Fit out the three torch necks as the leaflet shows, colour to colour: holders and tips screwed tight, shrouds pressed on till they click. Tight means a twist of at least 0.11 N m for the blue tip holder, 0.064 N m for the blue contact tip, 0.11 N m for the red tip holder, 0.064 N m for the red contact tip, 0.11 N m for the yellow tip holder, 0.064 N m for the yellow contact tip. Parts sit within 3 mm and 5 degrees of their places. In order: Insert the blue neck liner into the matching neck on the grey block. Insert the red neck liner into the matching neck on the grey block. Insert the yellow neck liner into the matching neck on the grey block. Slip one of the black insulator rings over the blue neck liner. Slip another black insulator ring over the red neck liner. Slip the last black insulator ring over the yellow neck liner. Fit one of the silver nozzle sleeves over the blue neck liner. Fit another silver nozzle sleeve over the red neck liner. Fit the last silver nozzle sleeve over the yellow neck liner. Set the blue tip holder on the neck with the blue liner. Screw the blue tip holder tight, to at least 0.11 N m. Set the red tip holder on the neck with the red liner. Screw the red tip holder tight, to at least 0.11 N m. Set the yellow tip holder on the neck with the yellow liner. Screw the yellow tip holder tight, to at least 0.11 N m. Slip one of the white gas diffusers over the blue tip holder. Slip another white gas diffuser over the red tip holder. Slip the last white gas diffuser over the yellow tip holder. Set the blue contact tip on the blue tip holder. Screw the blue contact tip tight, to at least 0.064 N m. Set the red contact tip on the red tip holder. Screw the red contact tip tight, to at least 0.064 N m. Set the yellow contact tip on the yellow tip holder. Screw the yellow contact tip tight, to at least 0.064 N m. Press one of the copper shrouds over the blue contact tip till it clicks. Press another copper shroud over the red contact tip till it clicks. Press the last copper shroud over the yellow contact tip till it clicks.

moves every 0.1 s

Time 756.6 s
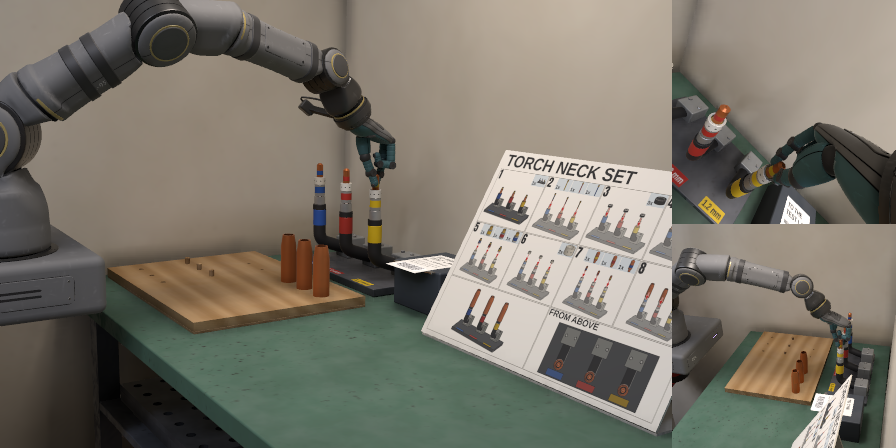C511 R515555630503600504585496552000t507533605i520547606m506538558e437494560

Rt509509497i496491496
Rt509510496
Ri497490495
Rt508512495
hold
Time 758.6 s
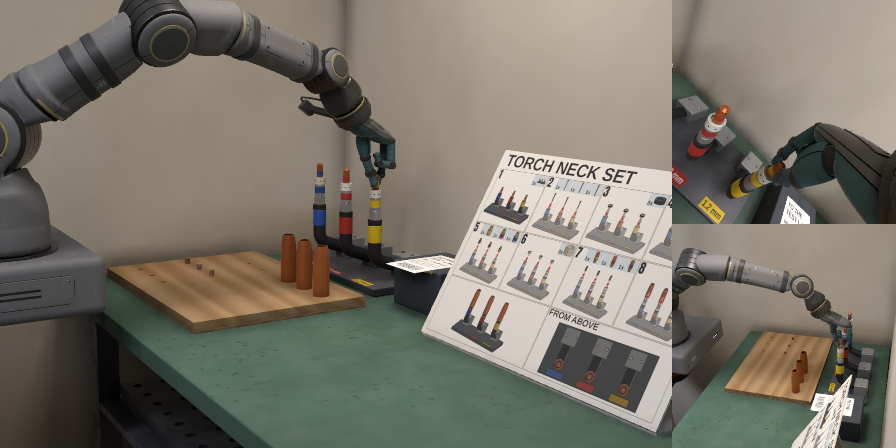C511 R515555630503600503585496552000t507532605i519548605m506538558e437494560

Rt509510496i497491496
Rt509511496i497490496
hold
hold
Rt506513495
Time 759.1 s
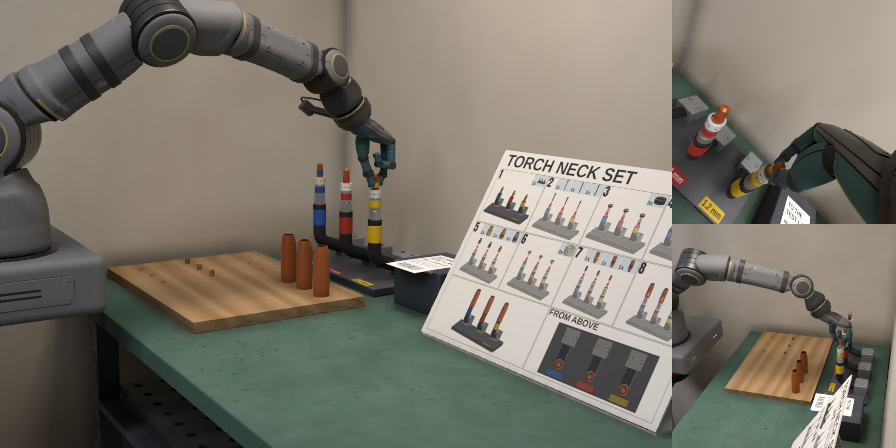C511 R515555630503600503585496552001t511531605i515549605m506538558e437494560

Rt503500500i499501500
Rt502496500i498504500
Rt502496500i498505500
Rt499497499i502503499
Rt493499500i506501500
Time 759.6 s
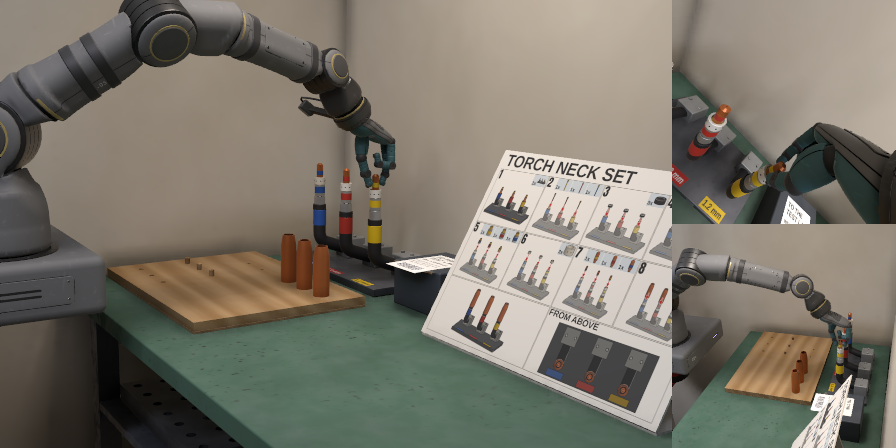C511 R515555630503600503585496552006t513527605i513553605m506538558e437494560

Rt490503500i510497500
Rt490505500i509496500
Rt496507499i504494499
Rt503509499i498491498
Rt509512498i495488497
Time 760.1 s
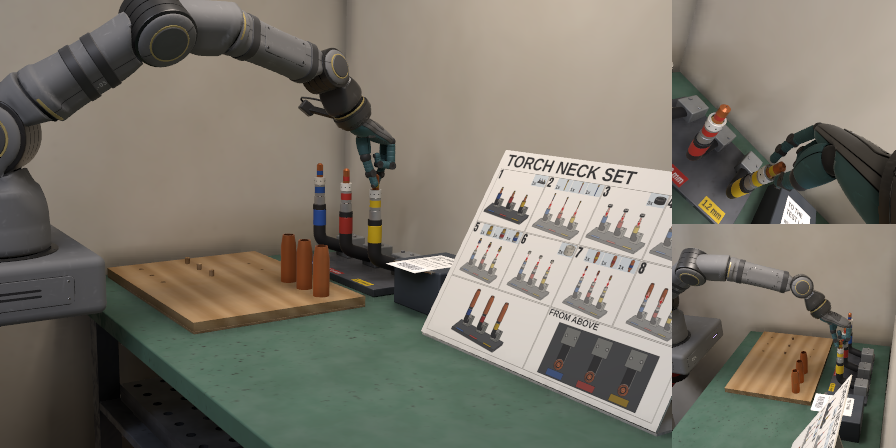C511 R515555630503600503585496552000t504533605i522548605m506538558e437494560

Rt511508499i495491498
hold
Rt510507498
Rt509508497
Rt509510497i497491496
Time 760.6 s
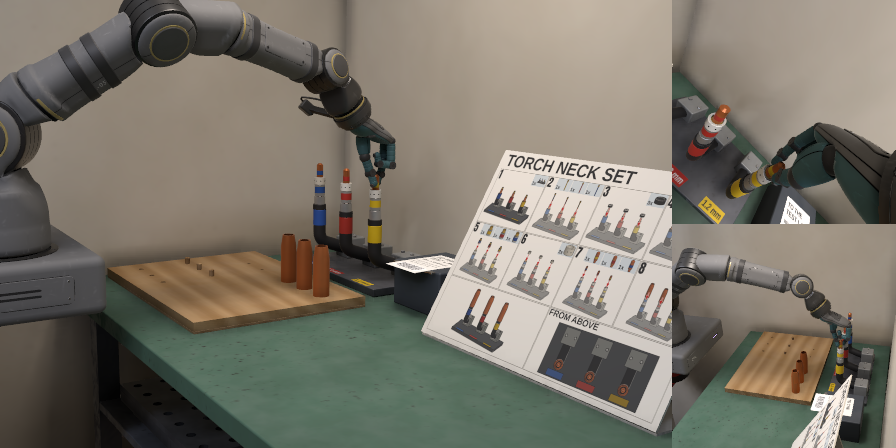C511 R515555630503600503585496552000t507532605i519548606m506538558e437494560

Rt509511496
Ri497490495
hold
hold
Rt504500500i499500500
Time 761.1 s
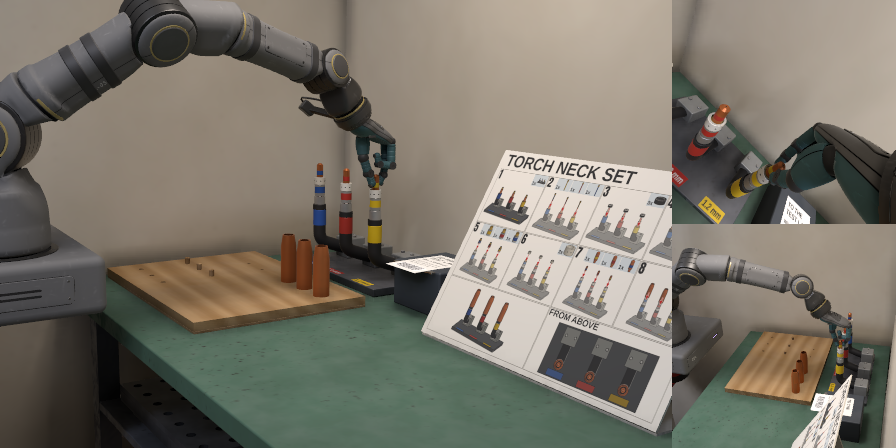C511 R515555630503600503585496552001t511531605i514549605m506538558e437494560

Rt503498499i499503500
Rt503496499i499505500
R500500500t501497500i501504500
Rt496498500i505502500
Rt491501500i508498500
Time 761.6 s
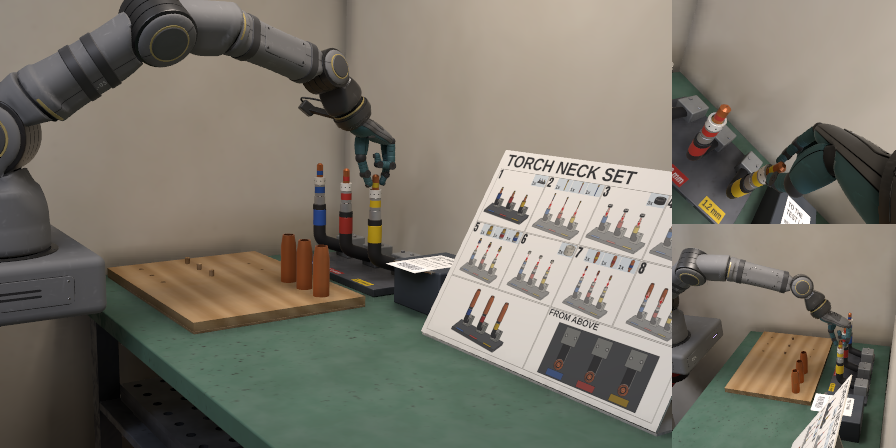C511 R515555630503600503585496552007t513526605i514554605m506538558e437494560

Rt489504500i509496500
Rt493506500i506494500
Rt500508500i501493499
Rt507511498i496489497
Rt510512498i495488496
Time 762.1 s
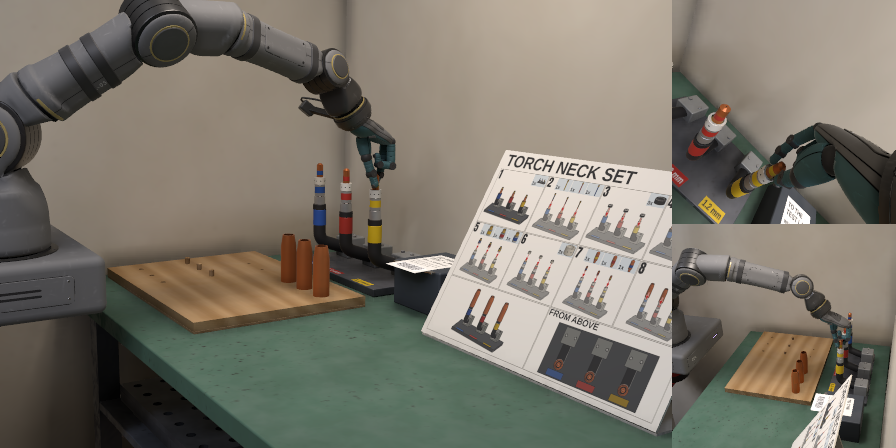C511 R515555630503600503585496552000t505533605i522547605m506538558e437494560

Rt510507499i496492498
Rt510507498i497493497
Ri497492497
Rt510509497i497492496
Ri496491496
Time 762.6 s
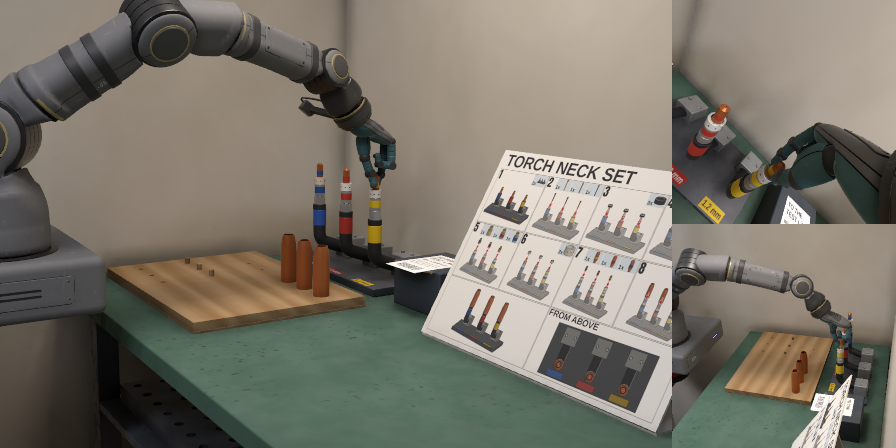C511 R515555630503600503585496552000t508532605i519547606m506538558e437494560

Rt509511496
hold
Rt508513495i499489496
hold
Rt505510497i500491497
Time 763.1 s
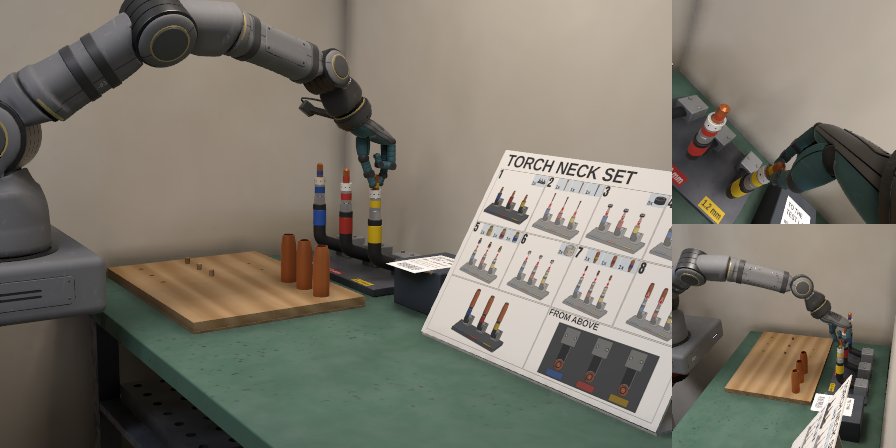C511 R515555630503600503585496552000t509531605i514549605m506538558e437494560

Rt505502499i500498499
Rt505495500i499505500
hold
Rt503496500
Ri500502500
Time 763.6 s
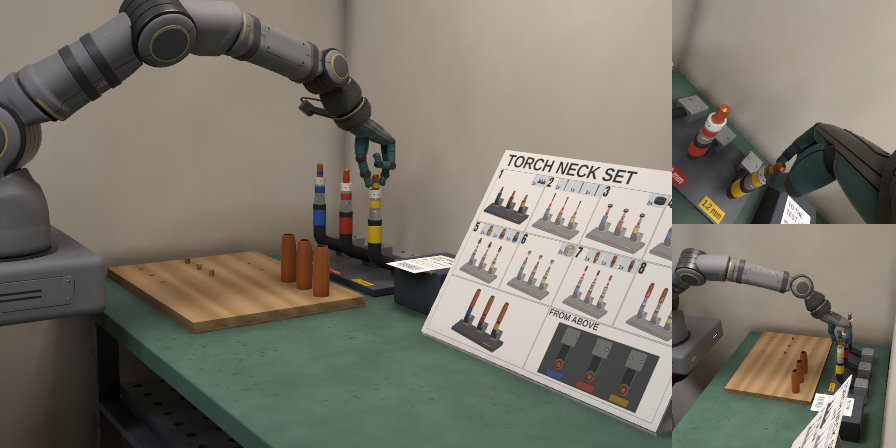C511 R515555630503600503585496552006t514527605i513553605m506538558e437494560

Rt499499500i501501500
Rt500501500i500499500
Rt499500500i499500500m500500501
Rt499499500i499500500m500500502
Rm500498504
R500500500499500501500t500504500i501496500
R501500500498500502500t500506500i501495500
R501500501497500503500i501494500
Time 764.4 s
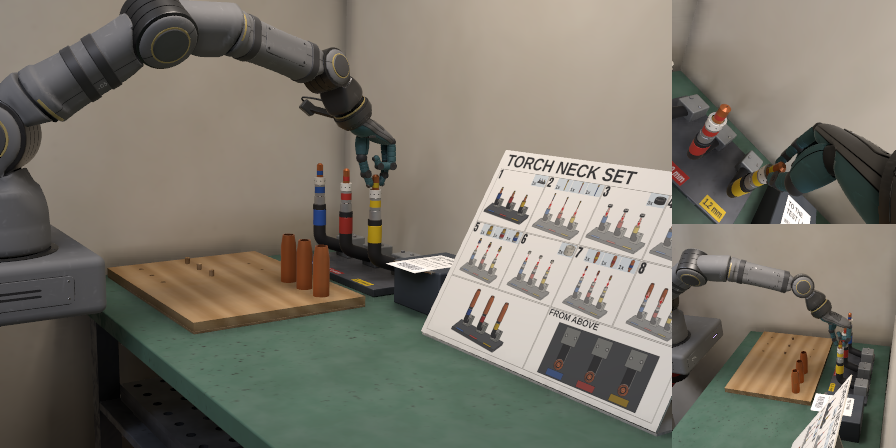C511 R515555630501600502585498552002t513529605i513551606m506536562e437494560

R501500501497500502500t500505500i501494500
Rt501508497i501493497
R500500500t502518493i503484493m500500498
Rt503527487i504476487m500500497
hold
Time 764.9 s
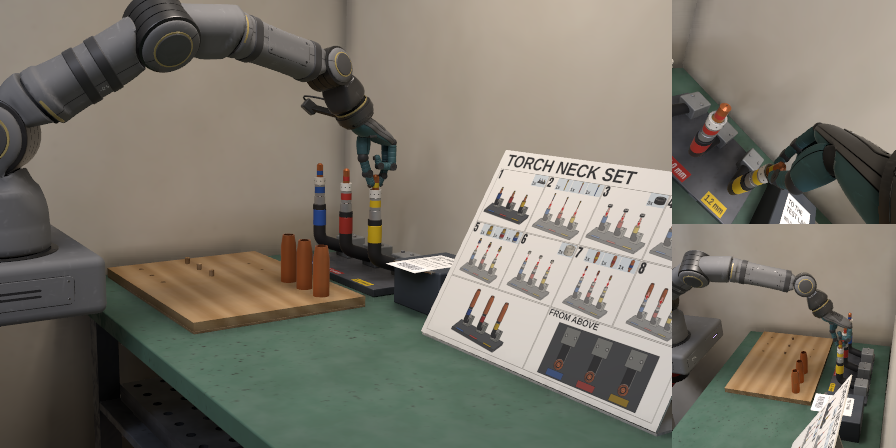C511 R515555630500600500585500552000t513530604i515549605m506536561e437496561

Rt503526487i503475487m500500497
Rm500500497
hold
R500499500500501500500
R500499500500503500500t504526488m500500497
R500499500500505500500
R500499500500507500500
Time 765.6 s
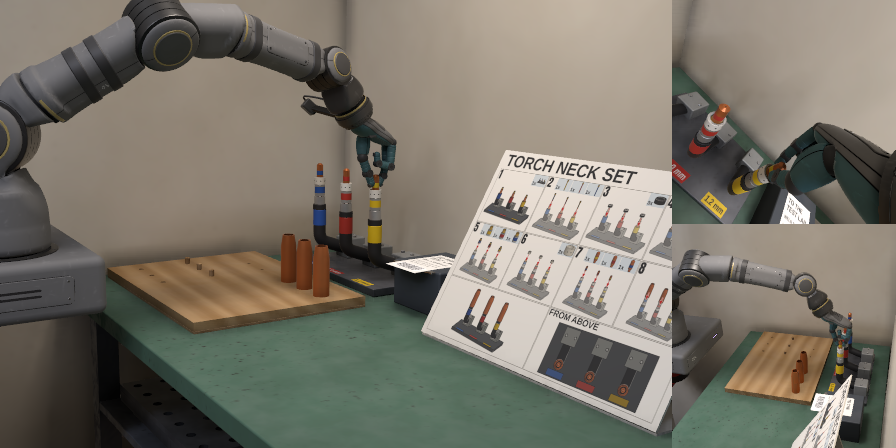C511 R515555630500600500586500550000t513531604i514548605m506536556e437495562

R500499500500509500500
R500499500500510500500m500501499
R500499500500512500500
R500499500500513500500
R500499500500513500500
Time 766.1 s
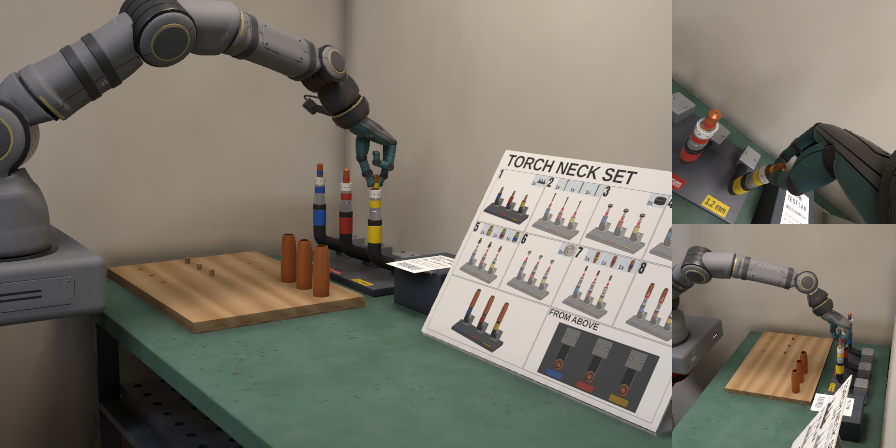C511 R515555630500600500593500536000t511531604i515548605m506537554e435494565

R500499500500513500500
R500499500500513500500t508526488m500501499e494498513
R500499500500513500500
R500499499500514500500
R500499499500513500500
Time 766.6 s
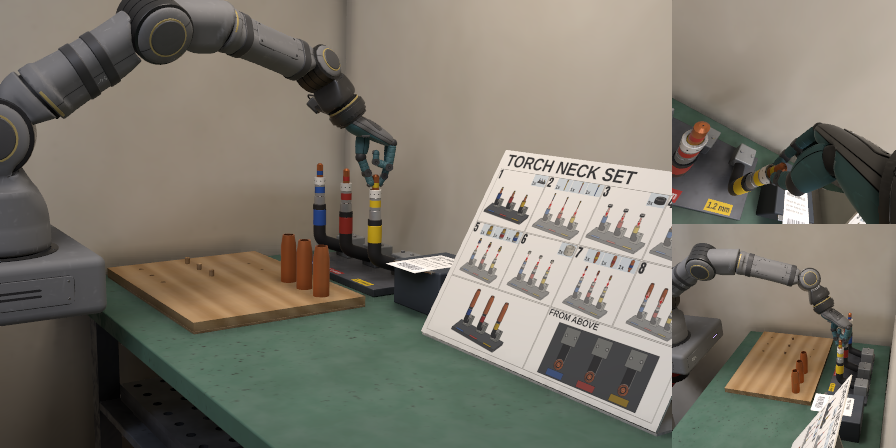C511 R515555631500600500599500517000t510531604i515548605m506538553e433493570

R500499499500510500500
R501499499500506500500t509522490i502480491
R500499499500504500500t509515495i501488496
R500499499500503500500
R500499499500503500500t510518493i501485493
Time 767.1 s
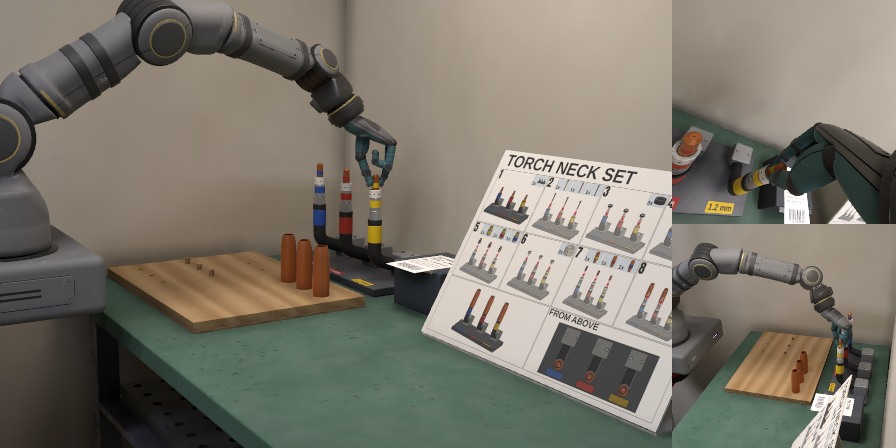C511 R515555631500600501600500507000t510530604i515548606m506538553e433494572

R500499499499503500500t509520491i501482491
Rt509523490i502479490
R500499500t508524489i501479489
Rt508521491i499481491
Rt509520491i501482492
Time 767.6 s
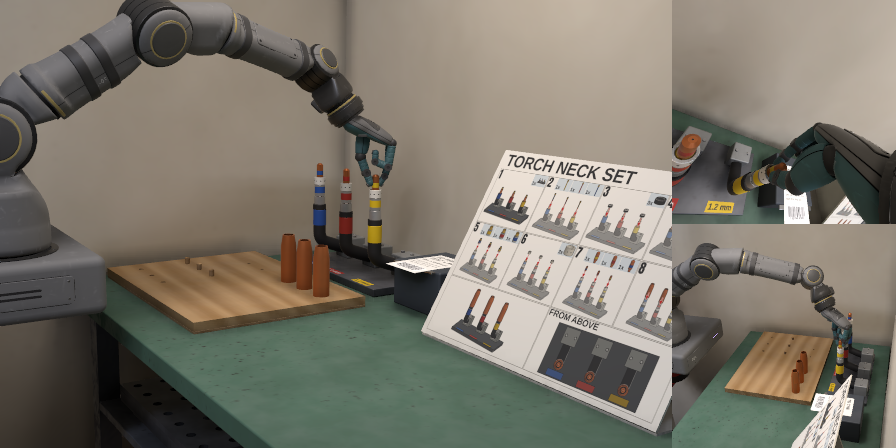C511 R515555631500600500600500504000t512531604i515548605m506538553e433494573

Rt510523490i503480491
R500499498500501500500t510527487i504477489
R500499498501504500500
R500499499501507500500
R501499499500509500500
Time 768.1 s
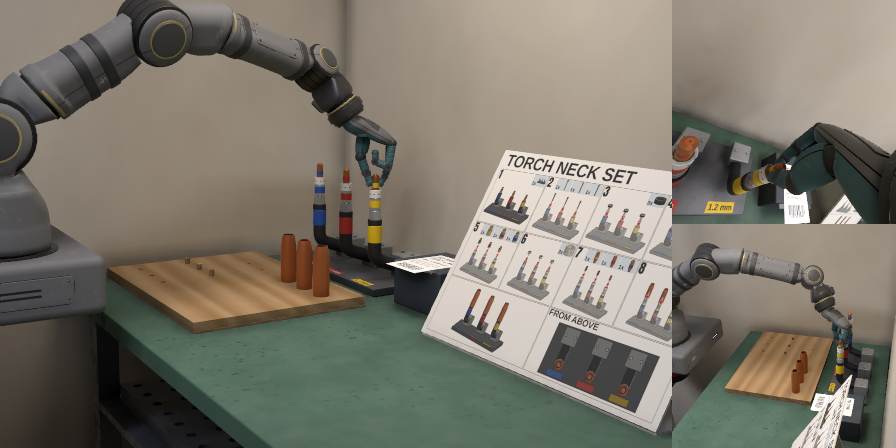C511 R515555630500600500600500501000t513531604i514549605m506538553e433494574

R500499499500510500500
R500499500500511500500
R500499499500511500500
R500499499500510500500
R500499499500508500500
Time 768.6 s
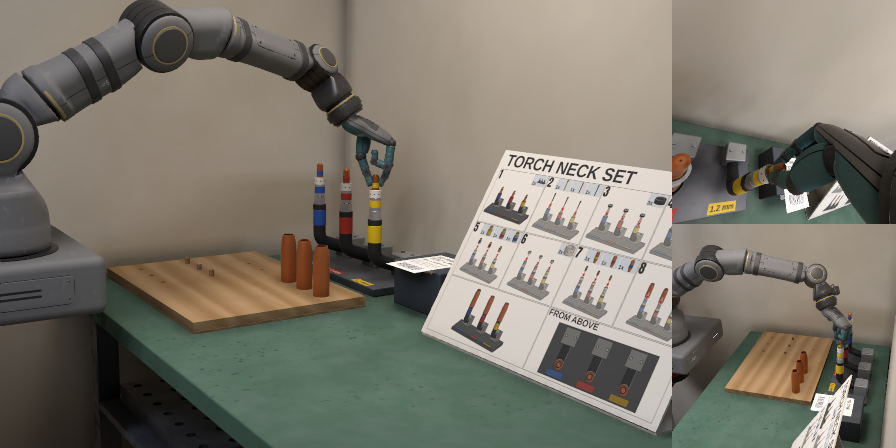C511 R515555630500600500599500486000t512530604i514548605m506538553e432497577

R500499499500506500500
hold
hold
hold
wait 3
R501499498t511527486i504477488
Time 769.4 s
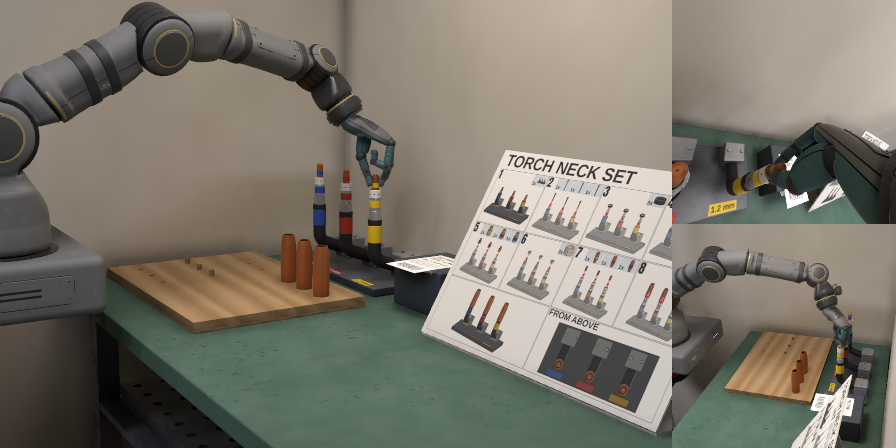C511 R515555630500600500598500481000t512530604i514548605m506538553e432498578

hold
hold
Rt508518493i503484494
Rt502505499i501496499
R500498499t499500500i499501500
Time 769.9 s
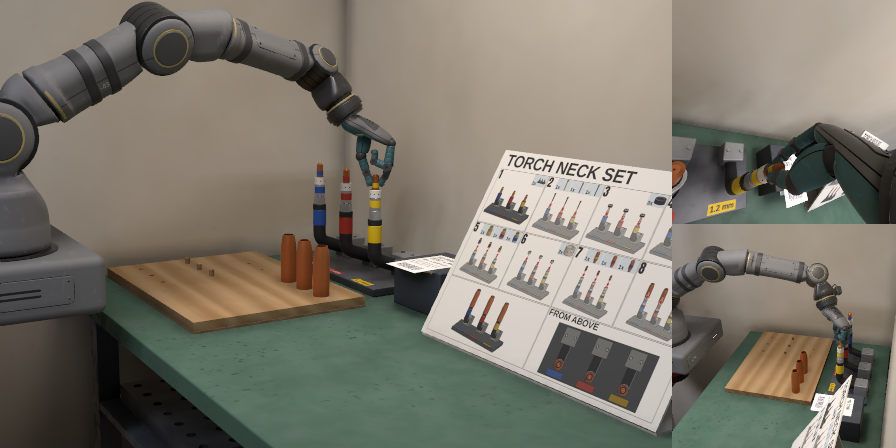C511 R515555630500600500598500481002t513529605i517548606m506538553e433498578

Rt499499500i497502500
Rt500499499i499502499
Rt500498499i500502499
Rt500493499i499507499m500499502
Rt501493500i499507500m500499505
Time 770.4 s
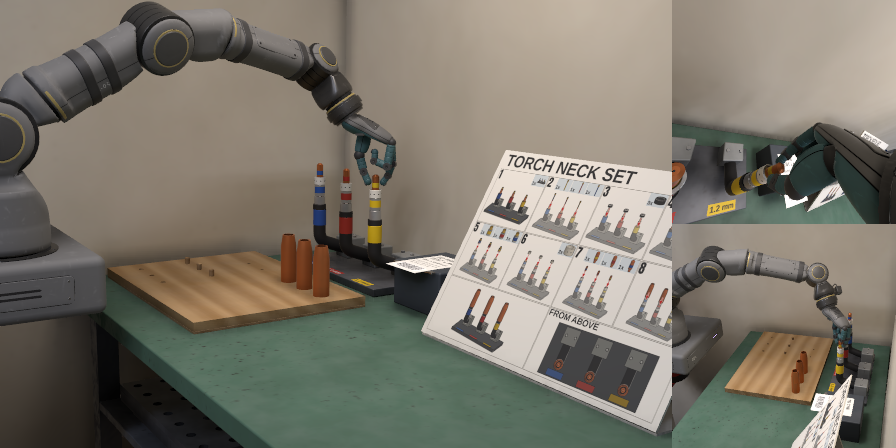C511 R515555630500600500598500481009t512524604i514554605m506538553e432498578

Rt501495500
Ri499502501m500500505
Rm500500505
hold
hold
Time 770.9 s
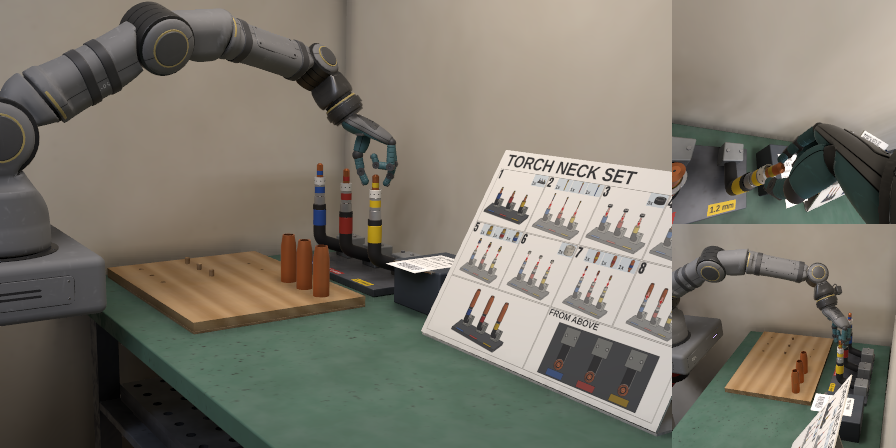C511 R515555630500600500598500481014t513521604i513558606m506537561e432498578

hold
Rm499500501
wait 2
R500500499500479500500t500499500i500498499
R500500499500459500500t500504500i500494499
R500500499500443500500t500501501i500499500
R500499499500442500500t500504499i500496499
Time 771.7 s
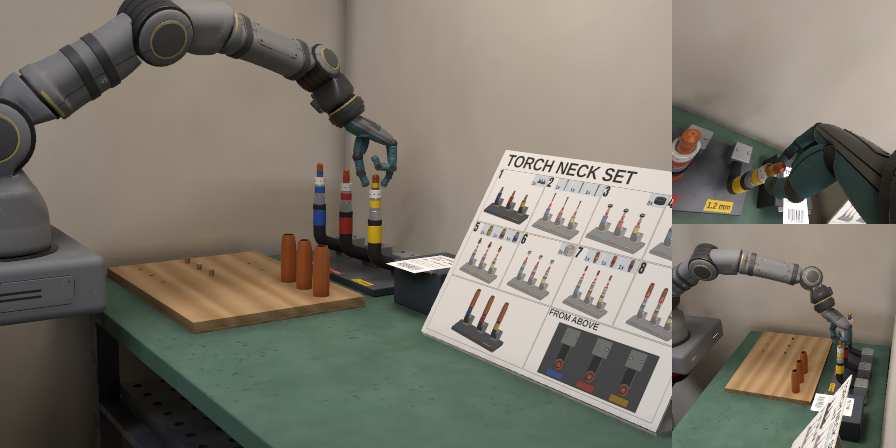C511 R515555630499600500600501508011t513522604i513554605m505537562e434494570

R501498500501458499500t499500500i500502500
R501498499501477499500t500499500
R500499500501492500500t500499501
hold
hold
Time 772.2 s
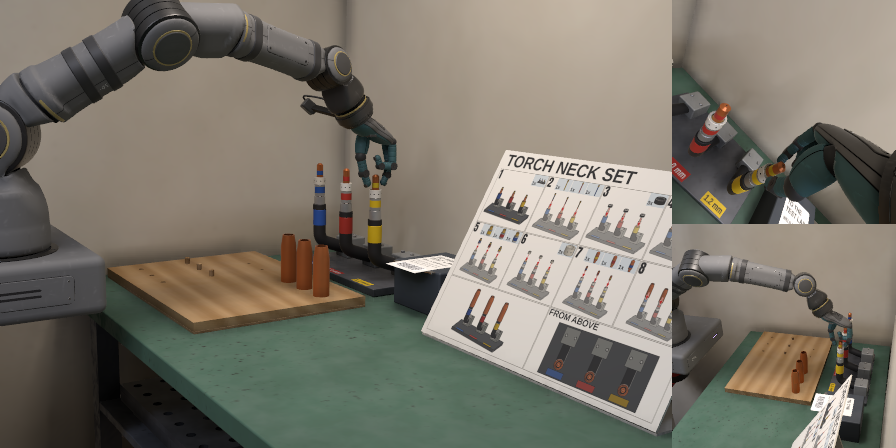C511 R515555630500600500586500552011t513523605i513556605m505537562e437495562

Rt500503500i500499501
Rt500507500i500497501
R500499500i500496500
Rt500506500i500493500
Rt500506500i500493500
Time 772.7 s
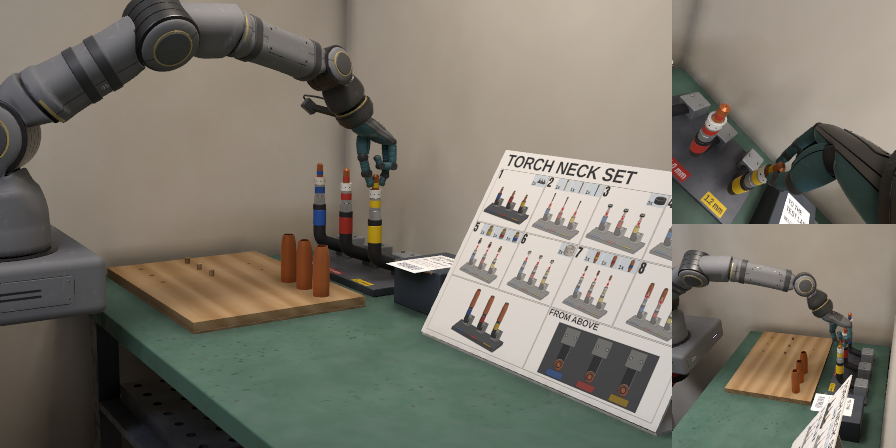C511 R515555630500600500586500552004t513528605i513552606m505537562e437495561

Rt500501500
Rt501507498i501494498
Rt502517493i503484493m501500498
Rt503526488i505476488m501500497
Rt503528486i505474486
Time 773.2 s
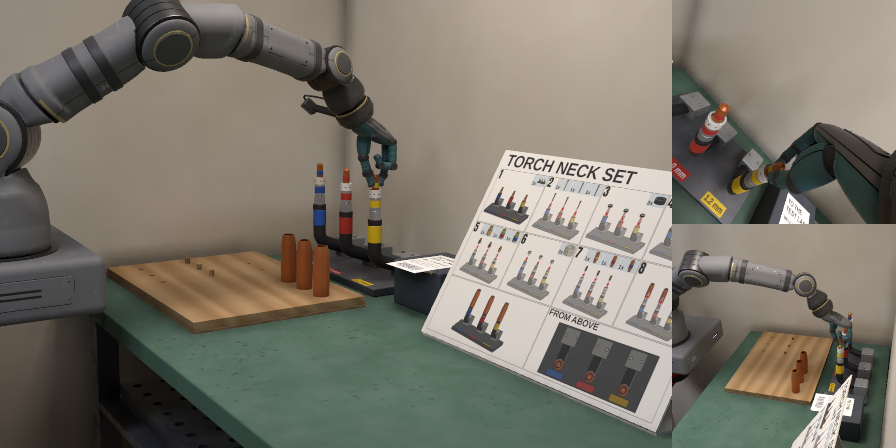C511 R515555630500600500586500552000t513530605i513549606m505537561e437495561

Rm500500497
Rm500500497
Rt503527487
Rm500500497
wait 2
R500499501500501500500t504527487m500500498
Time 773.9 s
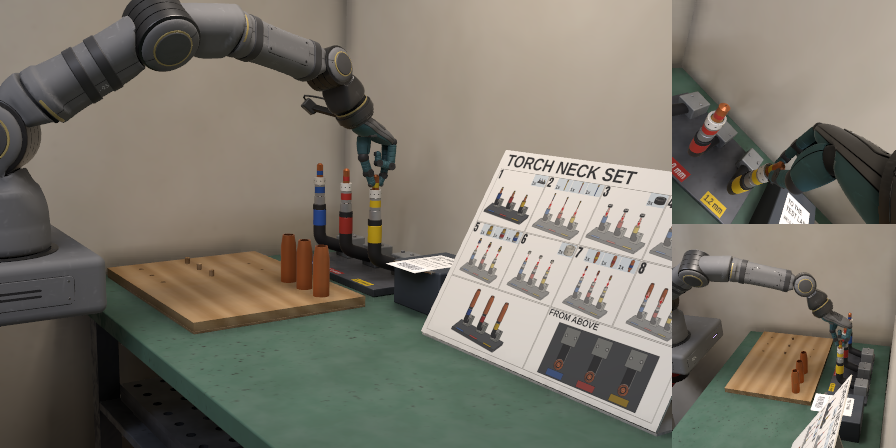C511 R515555630500600500586500552000t513531604i514549605m506537555e437495561

R500499501500502500500
R499499501500504500500
R499499501500506500500
R499499501500508500500
R499500501500510500500
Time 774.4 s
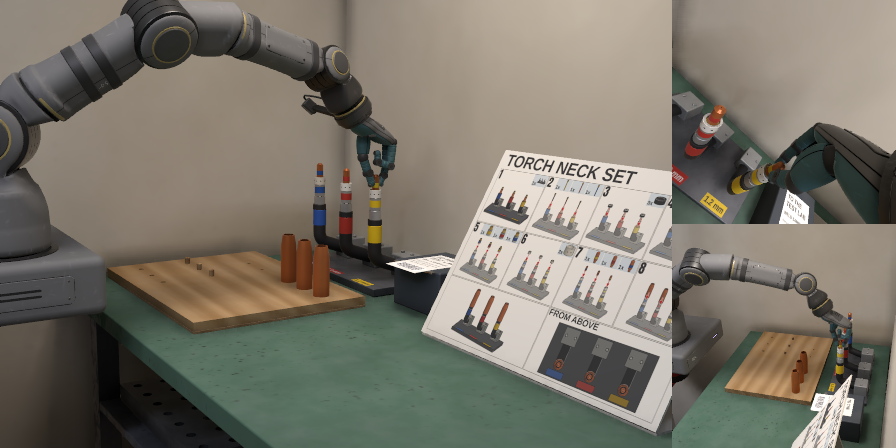C511 R515555630500600500589500545000t512531604i514548605m506537554e436495563

R500499501500512500500
R500499501500513500500
R500499501500513500500
R500499501500513500500
R500499501500513500500
